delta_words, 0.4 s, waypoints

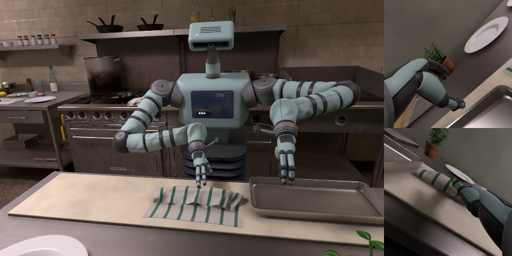R 35 461 766, 24 92 -31, -20 -26 -94, 24, tips 47 88 62, 22 119 84, 4 130 84. L 227 339 578, -6 94 -33, 16 34 93, 60, tips 13 -3 105, 18 -76 105, 3 -76 106. Base. Camera 477, -1 32 95, 100 4 0

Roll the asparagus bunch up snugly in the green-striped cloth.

R left 1 up 18 near 1 tipleft 1 close 1t500500500i500501498m499498502 L left 1 tipnear 1 close 1t500500500i500501501m500501500 B500500500
